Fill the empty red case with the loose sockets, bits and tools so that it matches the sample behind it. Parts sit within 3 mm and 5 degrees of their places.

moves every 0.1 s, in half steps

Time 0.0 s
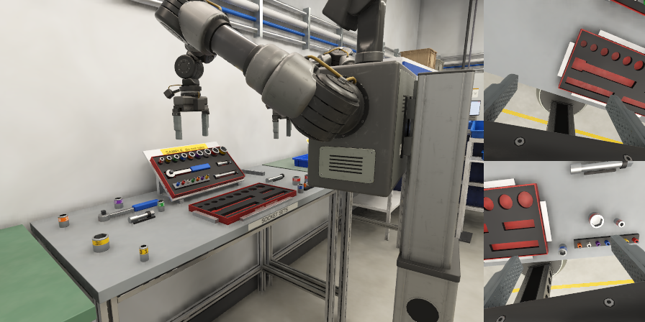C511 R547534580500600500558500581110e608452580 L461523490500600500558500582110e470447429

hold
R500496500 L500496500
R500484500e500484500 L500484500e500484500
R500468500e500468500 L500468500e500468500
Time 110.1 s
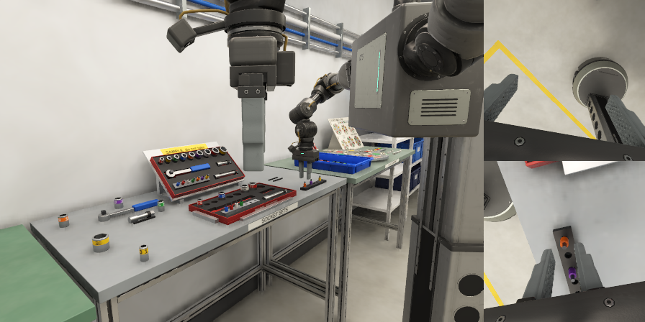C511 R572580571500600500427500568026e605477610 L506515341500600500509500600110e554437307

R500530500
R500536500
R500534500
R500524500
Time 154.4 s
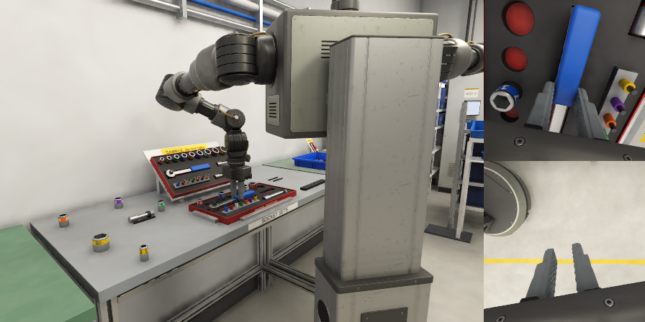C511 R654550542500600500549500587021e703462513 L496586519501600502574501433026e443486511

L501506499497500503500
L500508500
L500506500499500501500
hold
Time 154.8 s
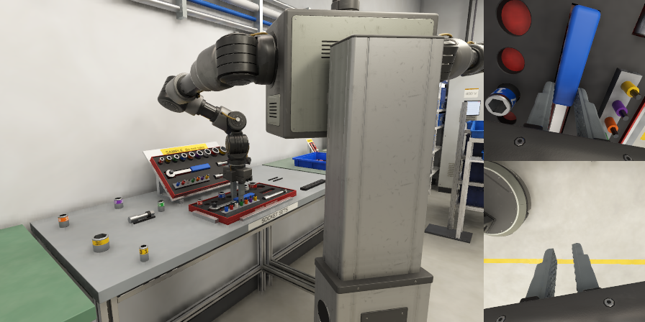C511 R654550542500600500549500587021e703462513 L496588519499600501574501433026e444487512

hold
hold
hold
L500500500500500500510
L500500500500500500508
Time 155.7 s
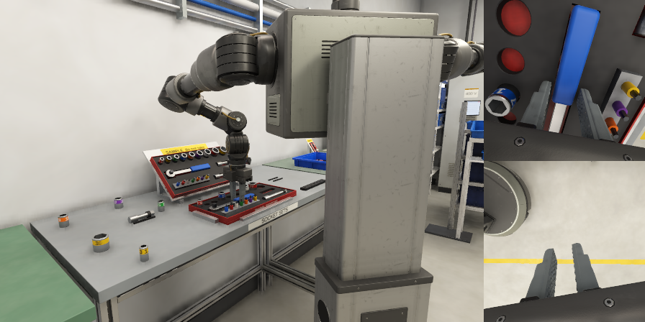C511 R654550542500600500549500587021e703462513 L496587519499600501574501433034e445487512

L497464497
L485438493499500499500
L468422487e464434480
L435442476
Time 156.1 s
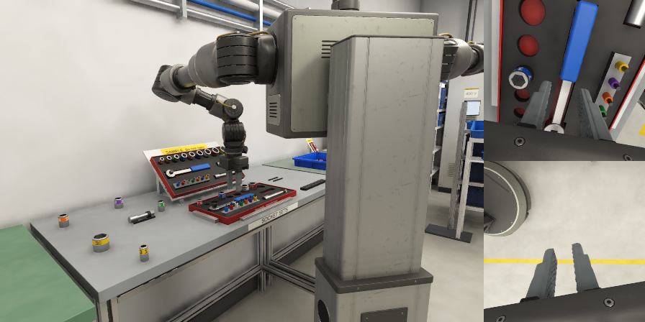C511 R654550542500600500549500587021e703462513 L492575517500600500574500432034e440479510

L406474466
L390496458
L388502458
L389502460
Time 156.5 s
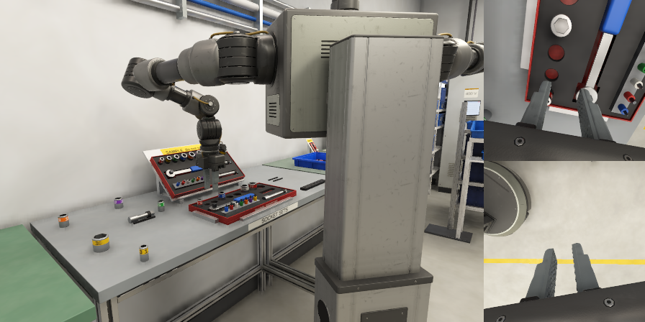C511 R654550542500600500549500587021e703462513 L469573509500600500574500432034e422475491

L392500460e434490389
L392498460e444488387
L392500460e454490389
L392500460
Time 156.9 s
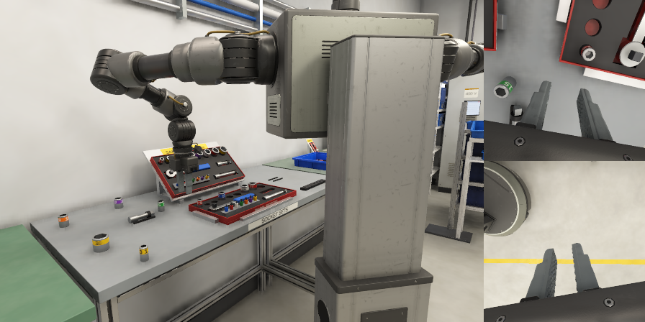C511 R654550542500600500549500587021e703463513 L447573501500600500574500432034e410473468

L390500459
L388500458
L393502461
L399508464
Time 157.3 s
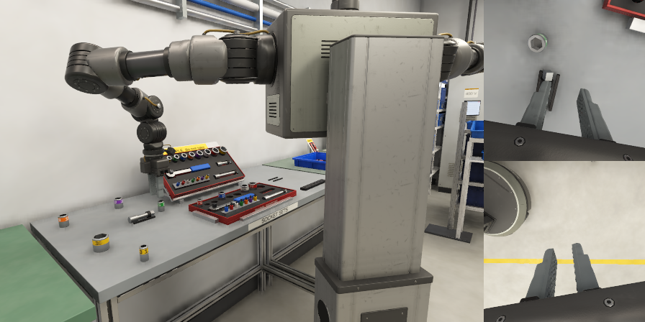C511 R654550542500600500549500587021e703462513 L425574493500600500574500432034e405474446

L409518466
L438528476
L470534490
L493524498
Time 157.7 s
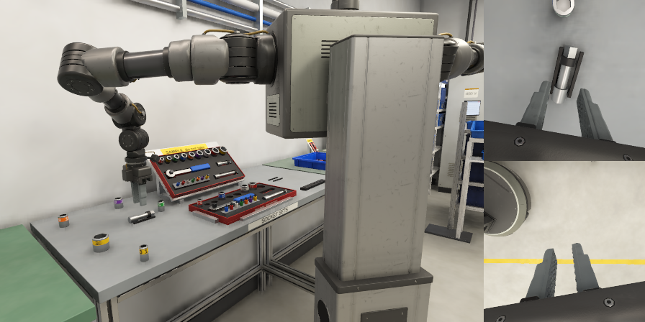C511 R654550542500600500549500587021e703462513 L413579489500600500574500432034e405475439

hold
hold
hold
hold
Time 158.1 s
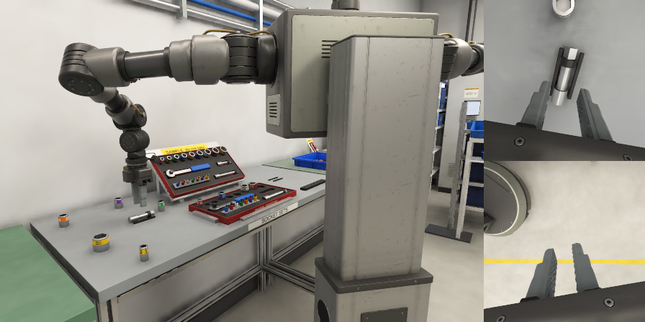C511 R654550542500600500549500587021e703462513 L414580489500600500574500432034e405475440

L497512500
L499524501
L501536501
L500544500
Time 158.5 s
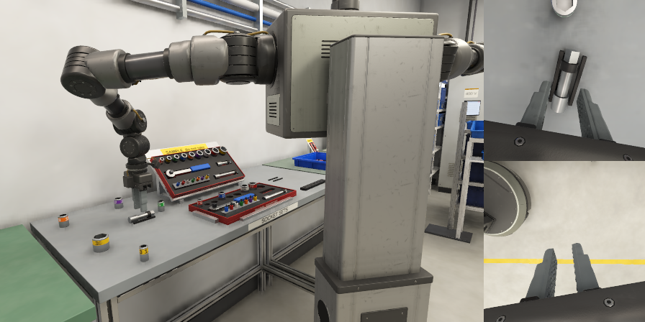C511 R654550542500600500549500587021e703462513 L414585489500600500574500433034e405476442

L499540499
L500530500501502501500
L500516500
L501506499
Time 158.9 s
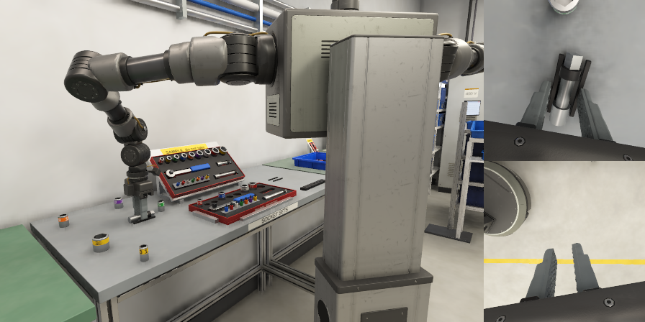C511 R654550542500600500549500587021e703462513 L413591489499600500573501432034e405478445

hold
L501498501500500500473
L500500500
L500500500
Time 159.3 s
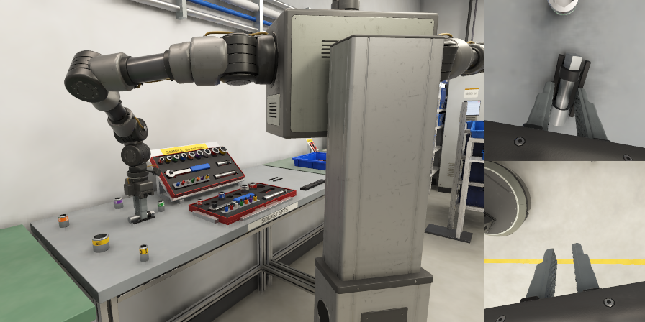C511 R654550542500600500549500587021e703462513 L414591489499600500573501432019e405479445

hold
hold
hold
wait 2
L500482500
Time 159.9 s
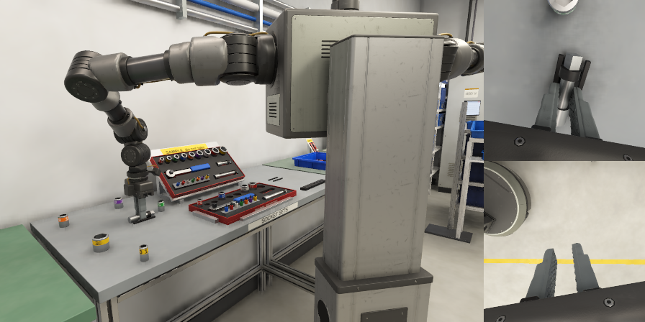C511 R654550542500600500549500587021e703462513 L414591489499600500573501432015e405479445

L501462501
L511432506
L525414512499500499500
L555430531
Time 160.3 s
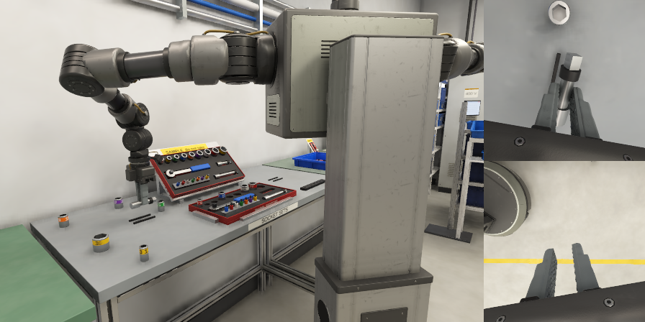C511 R654550542500600500549500587021e703462513 L417577491500600500573501432015e405475440

L583460548500500497500
L599486557
L601496558501500499500e515500594
L602498557e524498605
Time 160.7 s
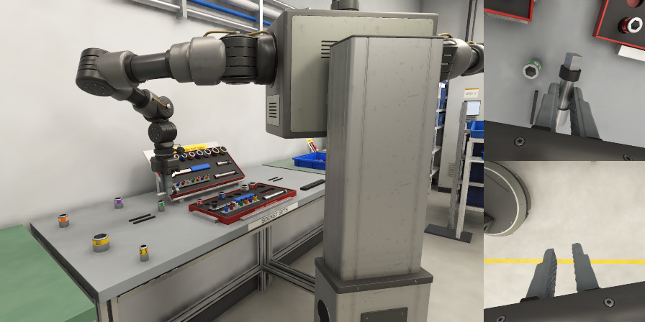C511 R654550542500600500549500587021e703462513 L437574502500600501573500432015e406475455

L602498557501500499500e529502605
L604498556e536504607
L605498557501500499500e542508604
L601498558501500499500e551502604
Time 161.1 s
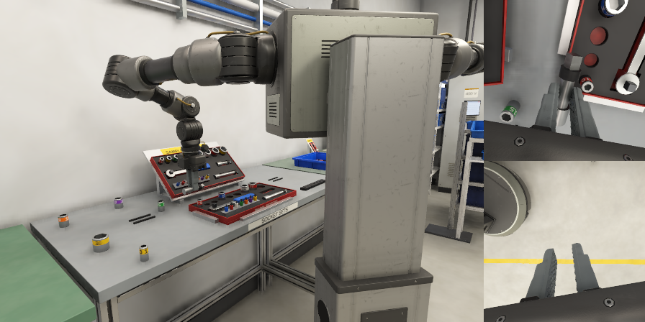C511 R654550542500600500549500587021e703462513 L458574514501600502573500432015e414476477

L602498557501500499500
L602498557501500499500
L602498557
L602498557503500497500
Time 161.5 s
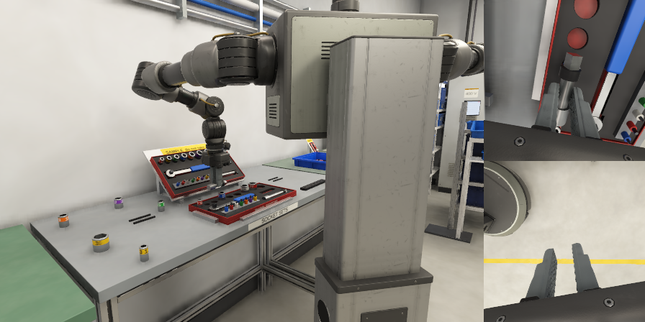C511 R654550542500600500549500587021e703463513 L479574526502600502574500432015e427477498

L602498557
L602498557e584502575
L602498557501500499500e591500571
L604498558e591504562
